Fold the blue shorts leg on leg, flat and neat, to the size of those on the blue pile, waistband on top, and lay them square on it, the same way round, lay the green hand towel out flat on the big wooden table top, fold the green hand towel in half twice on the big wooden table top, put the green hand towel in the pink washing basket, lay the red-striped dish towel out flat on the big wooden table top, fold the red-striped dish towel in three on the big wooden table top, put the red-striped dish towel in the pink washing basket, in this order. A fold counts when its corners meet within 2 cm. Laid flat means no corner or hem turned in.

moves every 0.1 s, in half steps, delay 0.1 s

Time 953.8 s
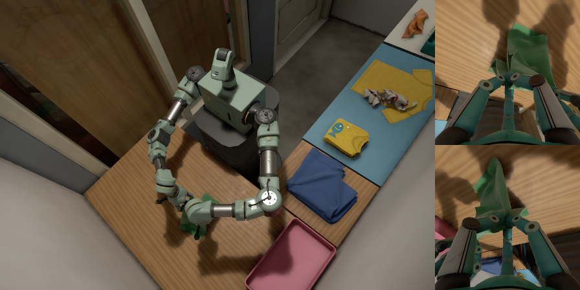C562 R412807332510599492519506598008t500485646i503502646m486508645e385767402 L434807312491599508407495464006t500504643i495496645m479492642e510748315

R502450511 L501448504500504500500
R504448511500504500500 L503450505500504500500
R507450509500504500500 L503448505500504500500
R504448511 L503450507
R504450511 L503450507
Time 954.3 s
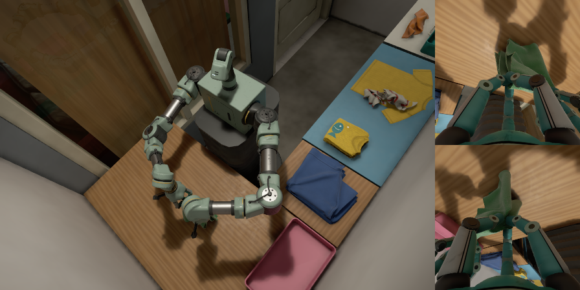C562 R412798333509599492521506598008t500485646i503502646m486508645e384760402 L435798313491599508406494467006t500504643i495496645m479492642e510743316

R506450513500502500500 L503450509500502500500
R508450513 L505450509
R508452513 L506450511
R508454513 L508454512
R508460513 L508460512
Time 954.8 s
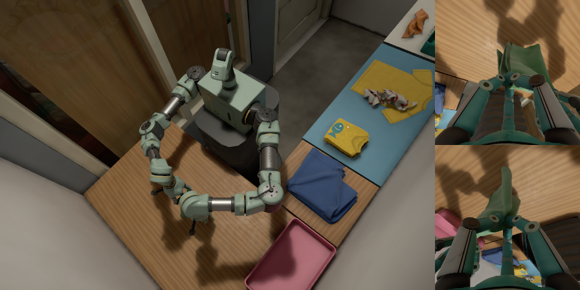C562 R414787336509599492522506597008t500485646i503502646m486508645e383750403 L436787314491599508406494468006t500504643i495496645m479492642e511736317

R506466513 L507468509
R504476511 L505476509
R503484507
hold
hold
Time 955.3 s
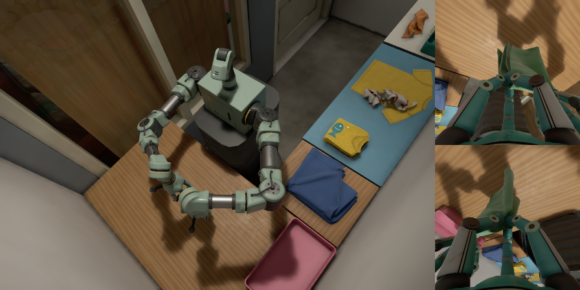C562 R415782337509599492522506597008t500485646i503502646m486508645e383747403 L437782315491599508405494468006t500504643i495496645m479492642e511734317

hold
hold
hold
hold
hold
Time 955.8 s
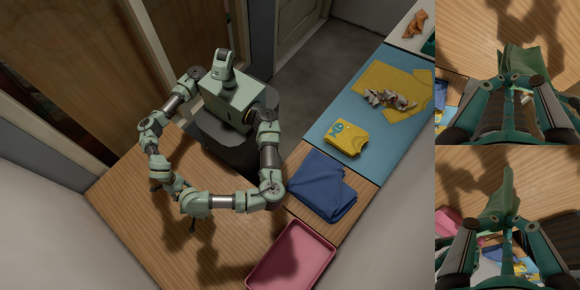C562 R415782337509599492522506597008t500485646i503502646m486508645e383746403 L437782315491599508405494468006t500504643i495496645m479492642e511734317

hold
hold
hold
hold
hold
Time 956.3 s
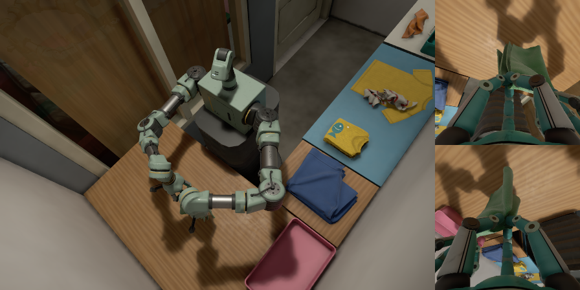C562 R415782337509599492522506597008t500485646i503502646m486508645e383746403 L437782315491599508405494468006t500504643i495496645m479492642e511734317

hold
hold
hold
hold
hold
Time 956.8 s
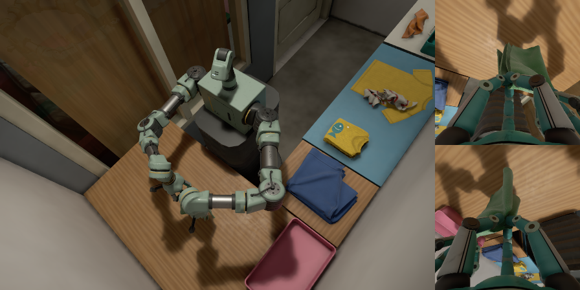C562 R415782337509599492522506597008t500485646i503502646m486508645e383746403 L437782315491599508405494468006t500504643i495496645m479492642e511734317

B494500500
B485500500
L503494507498500500500 B473500500
B462501500
B451501500
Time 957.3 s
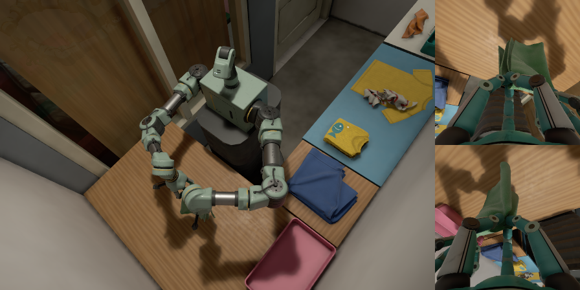C562 R421783343510599493522505597008t500485646i503502646m486508645e389746410 L443783322492599508405495468006t500504643i495496645m479492642e519734325

B443501500
B437501500
B433501500
B431501500
B430501500
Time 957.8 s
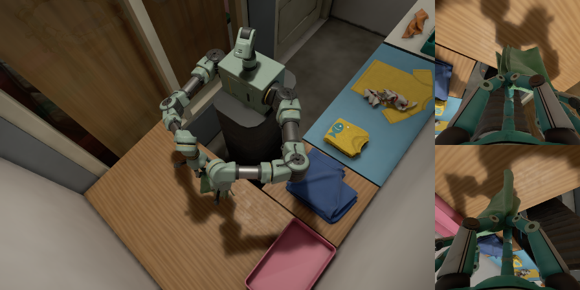C562 R444782368509599492522506597008t500485646i503502646m486508645e412746434 L465782346491599508405494468006t500504643i495496645m479492642e540734348

B431501500
R499498504 B434501501
B440501501
B447501500
B456500500
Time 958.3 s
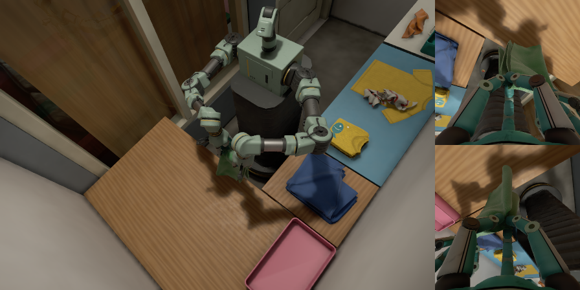C562 R466782392509599492522506597008t500485646i503502646m486508645e434747457 L488782370491599508406494468006t500504643i495496645m479492642e562734372

B467500500
B478500500
B489500500
hold
hold
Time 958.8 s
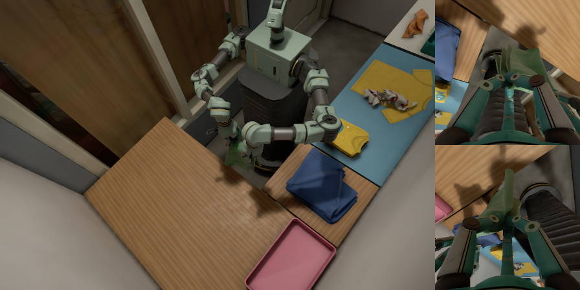C562 R473782399509599492522506597008t500485646i503502646m486508645e441747465 L495782377491599508406494468006t500504643i495496645m479492642e568734379

hold
hold
hold
L503496507
R499498504
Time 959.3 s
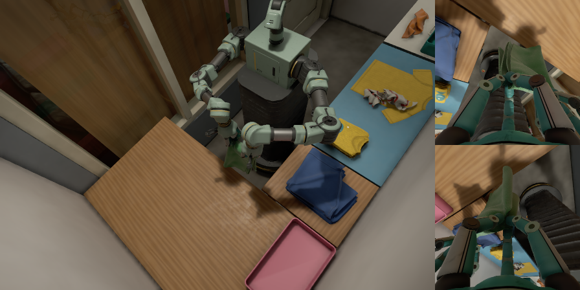C562 R473782399509599492522506597008t500485646i503502646m486508645e441747465 L495782377491599508406494468006t500504643i495496645m479492642e569734379

hold
R501500504 L499498504
R506498511 L507496509
R515498519 L515496519
R522498528 L524498528
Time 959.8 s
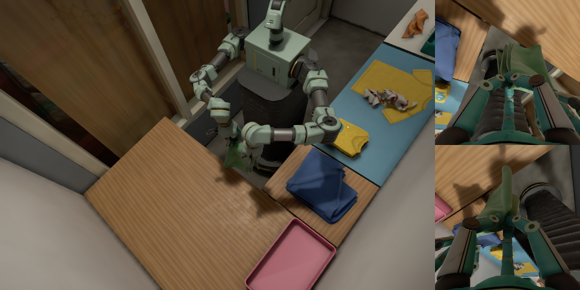C562 R473783400509599492522506597008t500485646i503502646m486508645e440747465 L495783378491599508406494468006t500504643i495496645m479492642e570734379

R529500535 L529500535
R534502540 L532502540
R534504540 L534506540
R530506538 L530508538
R523510530 L526510529
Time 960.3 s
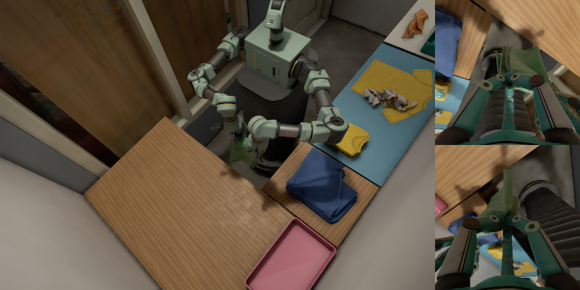C562 R480784407509599492522506597008t500485646i503502646m486508645e437747467 L502784385491599507406494468006t500504643i495496645m479492642e577736379

R517512521 L517510521
R508516512 L508514512
R503520507 L503520507
R501526504 L501526504
R499532504 L501532504
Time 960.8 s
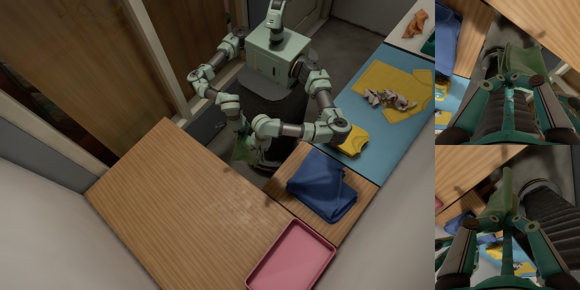C562 R482788409509599492522506597008t500485646i503502646m486508645e436749468 L504787387491599508406494468006t500504643i495496645m479492642e579737379

R499536504 L499538504
R499542504 L499542504
R500546502 L500546502
R500550502 L500548502
R501552504 L502552502
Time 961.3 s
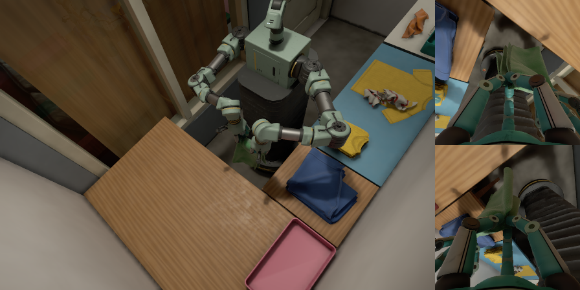C562 R482798409509599492522506597008t500485646i503502646m486508645e436758468 L504798387491599508406494468006t500504643i495496645m479492642e579744378

R501552504e504554501 L501552504
R499552504e506556501 L501552504
R500550502 L499550504
R500548502 L500548502
R500546502 L500546502
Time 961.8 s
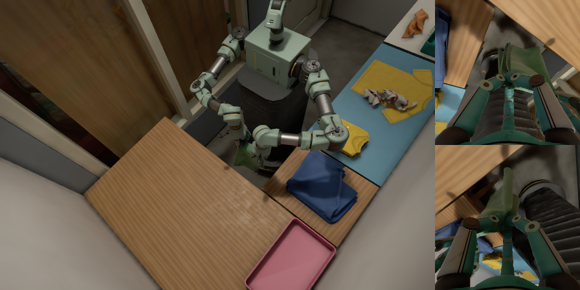C562 R482809409509599492522505597008t500485646i503502646m486508645e436767468 L504809388491599508406494468006t500504643i495496645m479492642e579749377

R498544502 L498544502
R496542499 L496542499
R492544497 L492544497
R491544494 L491544492
R488544490 L488544490
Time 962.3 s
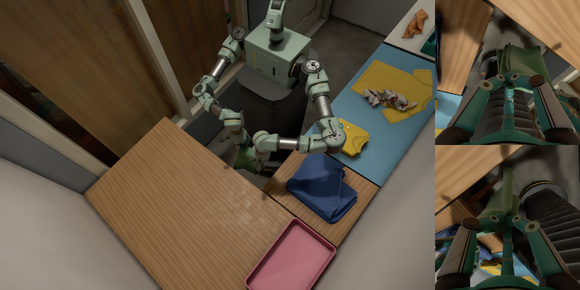C562 R481820408509599492522505597008t500485646i503502646m486508645e437777470 L503820386492599508406494468006t500504643i495496645m479492642e578756377

R488544488 L486542487
R486542487 L484542487
R484538485 L484540485
R480534485 L484536485
R481530483 L483530483
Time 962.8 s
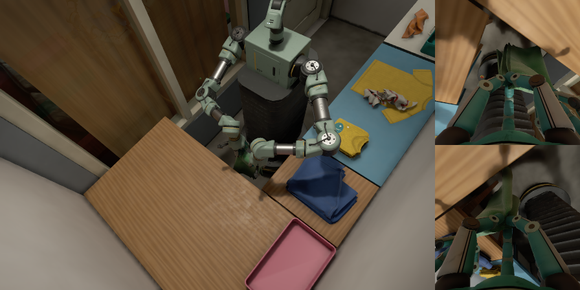C562 R478830404509599492522505597008t500485646i503502646m486508645e440784470 L500830383492599508406494468006t500504643i495496645m479492642e574761377

R480528485 L481526483
R481522483 L481522483
R481518481 L479518480
R479516478 L477516480
R475514478 L476514476
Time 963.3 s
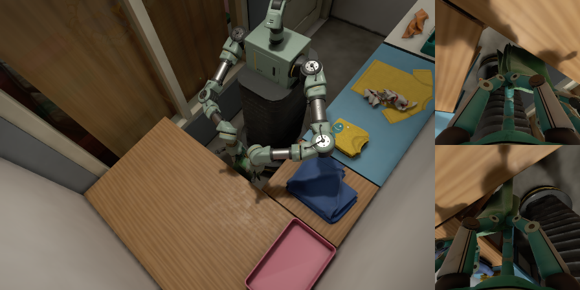C562 R474836400509599492522505597008t500485646i503502646m486508645e443787469 L495835378492599508405494468006t500504643i495496645m479492642e570764377

R472514475 L474514473
R470512473 L470512471
R468510470 L468510470
R469506468 L468508470
R470502471 L470504471
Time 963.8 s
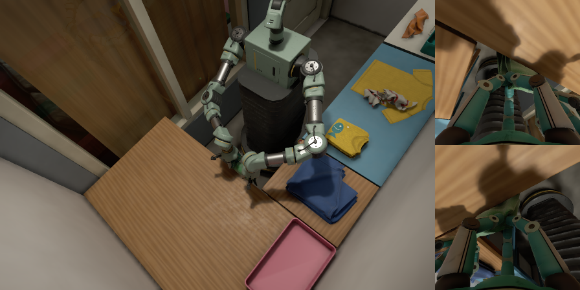C562 R467839393510599493522505597008t500485646i503502646m486508645e447786466 L489839371492599508406495468006t500504643i495496645m479492642e562766378

R474500475 L474500475
R481500483 L479498480
R486498489 L486496487
R493496495 L493496495
hold
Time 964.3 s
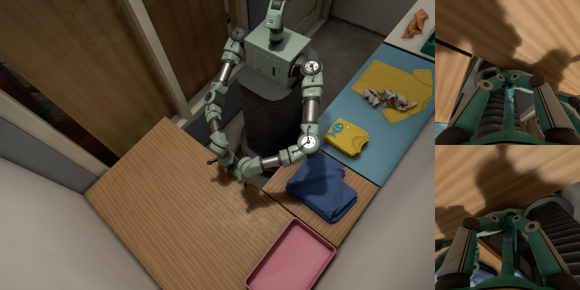C562 R463840388509599492522505597008t500485646i503502646m486508645e451784463 L485839366492599508405495468006t500504643i495496645m479492642e557766378

hold
hold
hold
hold
hold
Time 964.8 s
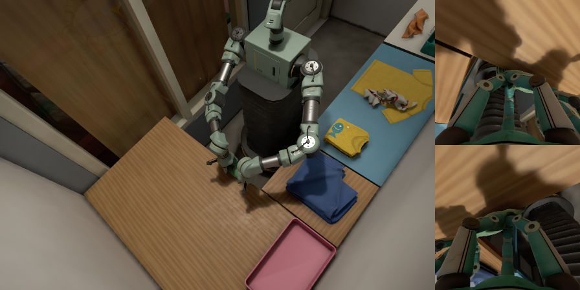C562 R463840388509599492522506597008t500485646i503502646m486508645e451783463 L485839366491599508405494468006t500504643i495496645m479492642e557766378

hold
hold
hold
hold
hold
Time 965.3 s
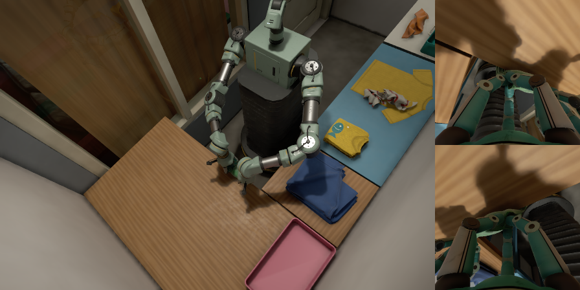C562 R463840388509599492522506597008t500485646i503502646m486508645e451784463 L485839366491599508405494468006t500504643i495496645m479492642e557766378

hold
hold
hold
hold
hold
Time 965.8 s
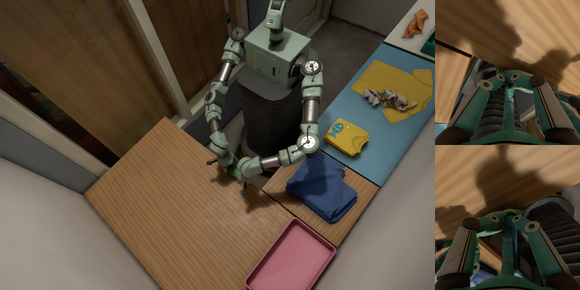C562 R463840388509599492522506597008t500485646i503502646m486508645e451784463 L485839366491599508405494468006t500504643i495496645m479492642e557766378

hold
hold
hold
B503500500
B509500500
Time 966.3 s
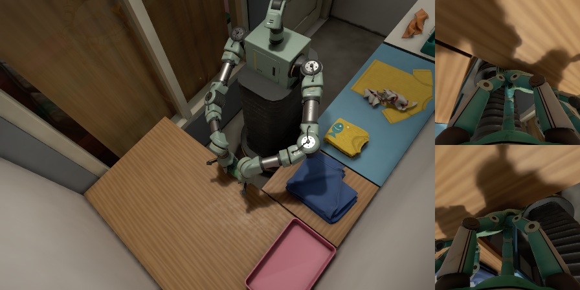C562 R463839388509599492522506597008t500485646i503502646m486508645e451784463 L485839366491599508405494468006t500504643i495496645m479492642e557766378

L498498502 B518500500
B527500500
B535499500
B542499500
B546499500
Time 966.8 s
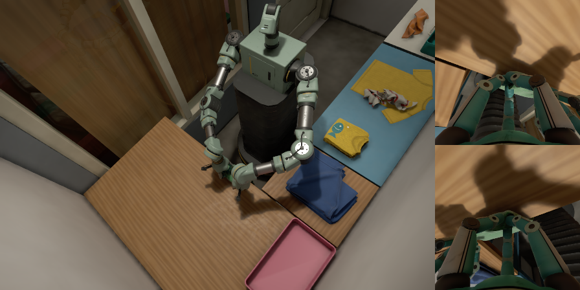C562 R453840377509599492522506597008t500485646i503502646m486508645e441783452 L474840356491599508406494468006t500504643i495496645m479492642e546766368

B549500499
B550500499
B550500500
B548499500
B545499500
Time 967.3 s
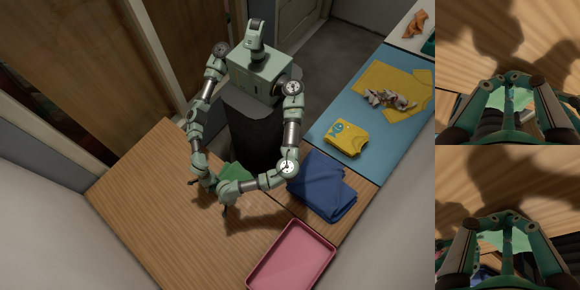C562 R435840358509599492522505597008t500485646i503502646m486508645e424783434 L457840337491599508405494468006t500504643i495496645m479492642e530766349

B539499500
B532500500
B524500500
B516500500
hold
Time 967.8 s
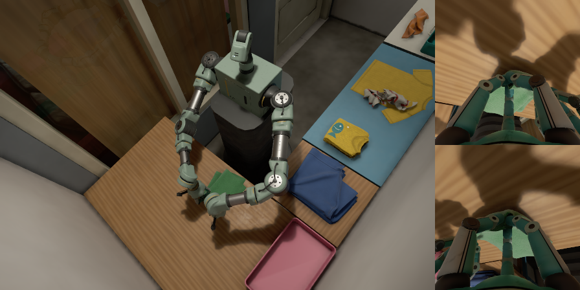C562 R425840347509599492522505597008t500485646i503502646m486508645e414784424 L447840326492599508405494468006t500504643i495496645m479492642e521766339

hold
hold
hold
hold
hold
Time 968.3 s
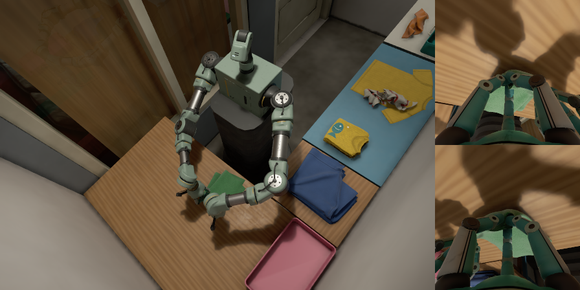C562 R425839347509599492522506597008t500485646i503502646m486508645e413784423 L447839326491599508405494468006t500504643i495496645m479492642e519766338

hold
hold
hold
hold
hold
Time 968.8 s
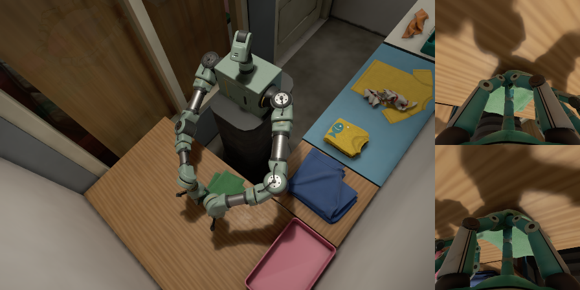C562 R425840347509599492522506597008t500485646i503502646m486508645e413783423 L447839326491599508405494468006t500504643i495496645m479492642e519766338

hold
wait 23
R501500504 L501502504
R501506504 L501508504
R501516506 L501516504
R501522508 L501520504
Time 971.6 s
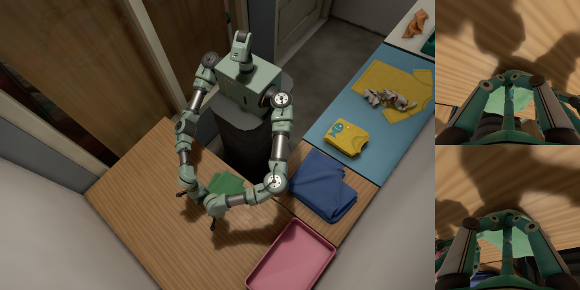C562 R425841347509599492522506597008t500485645i503502646m486508645e414784423 L447841326491599508405494468006t500504643i495496645m479492642e519767338

R501526508 L501524506
R502528511 L501528508
R504526513 L502528512
R503524517 L503524517
R506520525 L506520523
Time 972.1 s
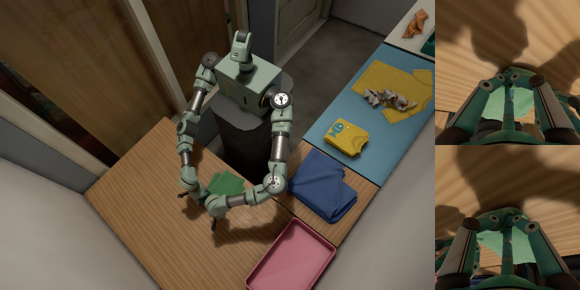C562 R425847348509599492522506597008t500485645i503502646m486508645e414788424 L447847327491599508405494468006t500504643i495496645m479492642e519771338

R507520532 L509518528
R508514536 L511514532
R508510536 L510510536
R510506538 L510506536
R510504538 L510506536
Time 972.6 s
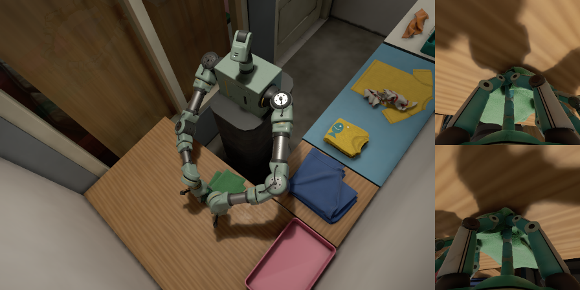C562 R427850354509599492522506597008t500485645i503502646m486508645e409793429 L448850333491599508406494468006t500504643i495497645m479492642e521772338

R510504538 L510504536t500479486
R508504538 L512504538
R508504538 L510504536
R506504536 L510504534
R505504529 L508504528
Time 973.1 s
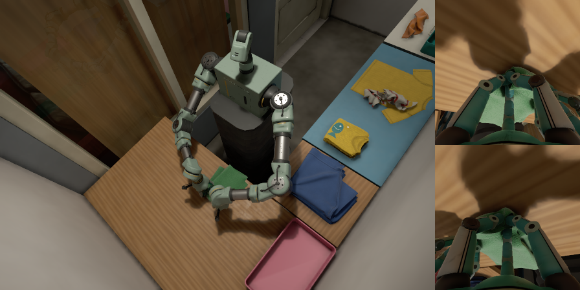C562 R429850361509599491522507597008t500485645i503502646m486508645e404796435 L450850339491599507406494468006t500504644i495497645m479493642e524773338

R504504523 L506504523
hold
hold
hold
hold
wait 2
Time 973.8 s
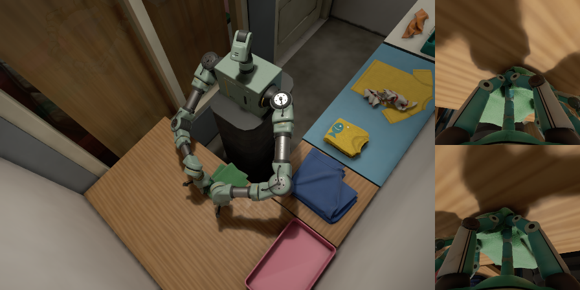C562 R429850364509599492522506597008t500485645i503502646m486508645e402797436 L451850342491599508406494468006t500504644i494497645m479493642e524773338

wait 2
Li474520471
R499500506t500521487i473484475m526485481 L501500504t500483489i479517477m523508490
R499496506t500507495i492495490m512493492 L501496504t500500497i498505493m513502498
R499494506t500493500i513507499m496503500 L501494504t500517502i521492501m501496503
R499492504t500488502i520511501m491506502 L501492504t500518502i523491501m497494504
R499490504t500487502i521513501m489507503 L502490502t500522503i529488502m495493505
R500490502t500489502i515510502m489506503 L502490502t500517502i523490502m494493505
R500488502t500497500i505504500m491505501 L502488502t500507501i510496501
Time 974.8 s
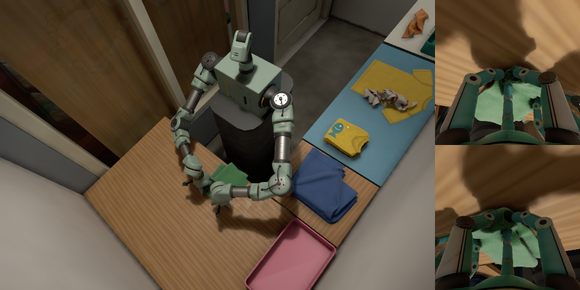C562 R429849364509599492522506597036t500473647i522512646m479512646e402796436 L451849343491599508405494468033t500526646i520488646m478488646e524772338

R499486504t500501500m494503501 L502488502t500499500i501500501m496496502
R499482504t500504499i496498499m503498499 L502484500t500495499i495503499m504502498
R497480506t500508497i491494496m513493496 L502482500t500490497i489506496m512508494
R499478504t500512495i485491493m520489492 L502478500t500488496i485508494m518511492
R499476506t500511496i486492494m517490493 L502474500t500492497i490505496m511507495
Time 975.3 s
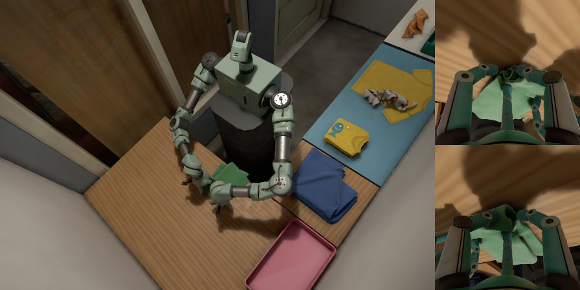C562 R429846365509599492522506597031t500476645i520511644m480512645e401794436 L452846342491599508405494468029t500524645i520489644m482490645e525770337

R499472506t500505499i494497498m507496497 L502470500t500498500i497501500m503502500
R495466507t500500501i501501502m499500502 L504466501i502499502m498499502
R492464511t500498502i504502503m496502503 L509466497t500502502i504498503m496498503
R487464516t500497502i504503503m496502503 L513464494i504498502
R482458525i504502503m496502503 L520458489t500502501i503498502m497498502
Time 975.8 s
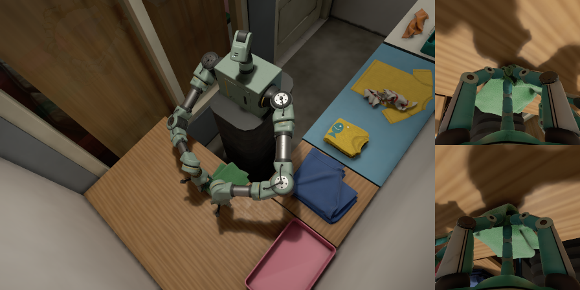C562 R428841365509599492522506597015t500482644i513507642m489506643e399791436 L452841342491599508405494468018t500520645i515491644m488493643e526767337

R474452534t500492502i510506503m489507503 L525452486t500507501i507496502m490494502
R471452542 L529452483
R468458545 L533460483t500505501
R465466549 L538466482
R465470551 L539470482
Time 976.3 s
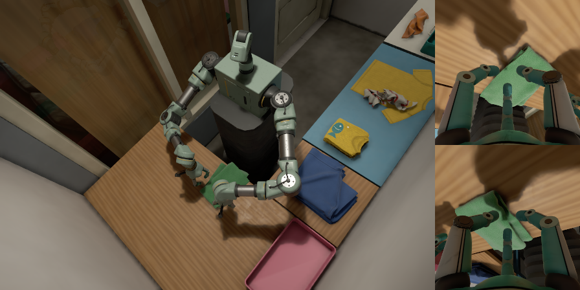C562 R422831373509599492522506597037t500474646i523514646m477513646e388785443 L458831338491599508405494468037t500527646i522487646m477487646e534761336

R462474555 L541474483
R462476556 L541476483
R459480560 L543480483
R459484560 L544484481
R464490555 L539488484
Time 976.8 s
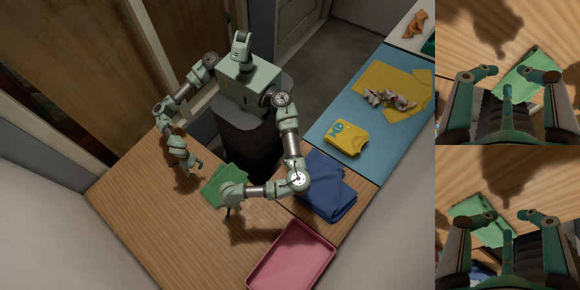C562 R414827385509599492522506597039t500473646i524514646m476514646e379782454 L467827333491599508405494468038t500527647i523487646m477487646e543758336

R472492544 L532494489
R485496528e490506521 L519496495
hold
hold
R500498502
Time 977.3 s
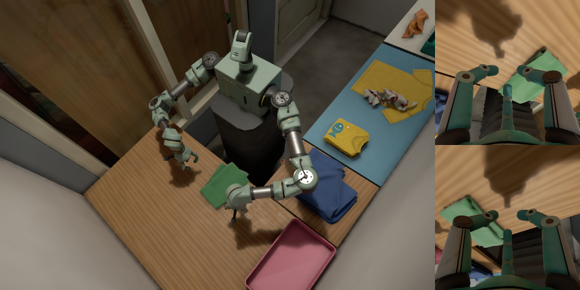C562 R409826392509599492522506597039t500473646i524514646m476514646e376782459 L473826331491599508405494468038t500527647i523487646m477487646e547758337

hold
B499500500
B492500500
B479500500
B464500500
B452500501
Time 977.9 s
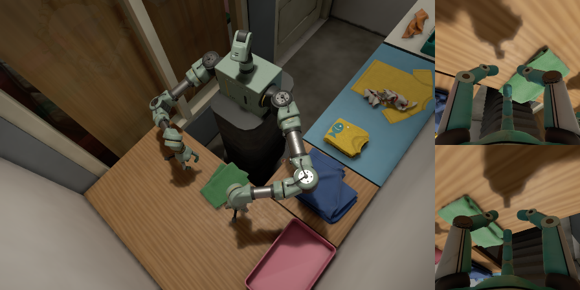C562 R412827394510599493522505597039t500473646i524514646m476514646e381781465 L475827334492599508405495468038t500527647i523487646m477487646e553758343

B443500501
B438500501
B437500500
B442500500
B451500500
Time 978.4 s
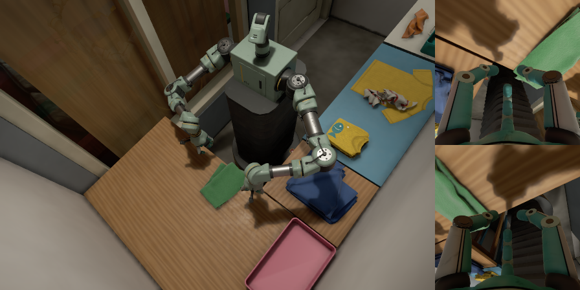C562 R434825418509599492522506597039t500473646i524514646m476514646e401782487 L497825357491599507406494468038t500527647i523487646m477487646e573758365

B463500501
B477500500
hold
hold
R496500499
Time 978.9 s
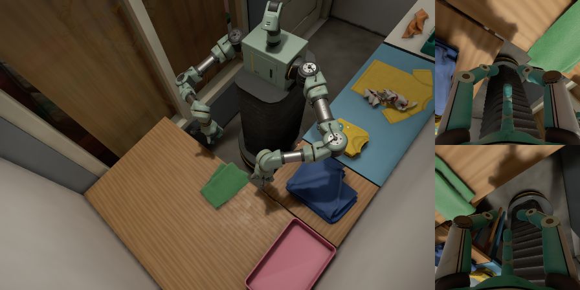C562 R442825428509599492522506597039t500473646i524514646m476514646e409782494 L506826367491599508406494468038t500527647i523487646m477487646e579758373

hold
hold
hold
hold
hold
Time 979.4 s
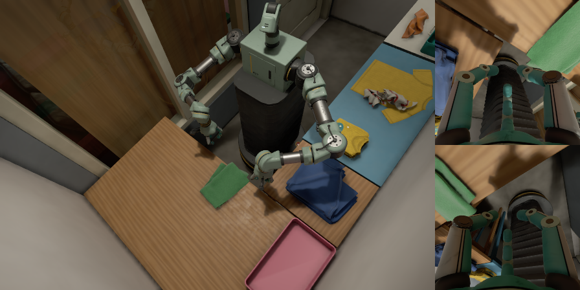C562 R442825427509599492522506597039t500473646i524514646m476514646e408782495 L506826367491599508406494468038t500527647i523487646m477487646e580758373

hold
hold
hold
hold
hold
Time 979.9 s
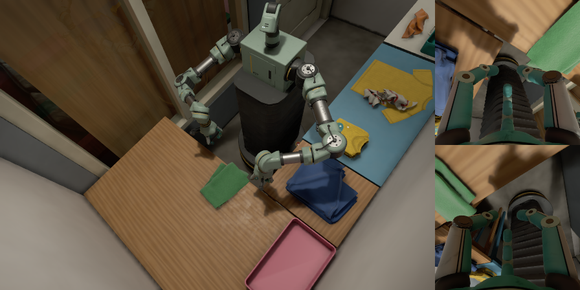C562 R442826427509599492522506597039t500473646i524514646m476514646e408782495 L505826367491599508406494468038t500527647i523487646m477487646e580758373

L497498506
L494502509502504502500
L489504514503508507500
L484508522505510509500
L479510527506514513500e496506499
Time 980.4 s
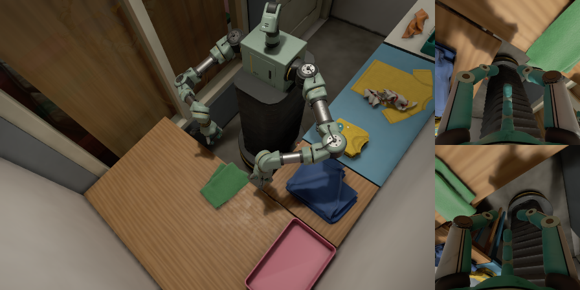C562 R442826427509599492522506597039t500473646i524514646m476514646e408782495 L504827368490599509405493470038t500527647i523487646m477487646e580759373

L474514536508516515500e496506499
L469514541509518520500e498508500
L463514551510520524500e494518501
L460514556513522529500e496522501
L457514564515522531500e496522501
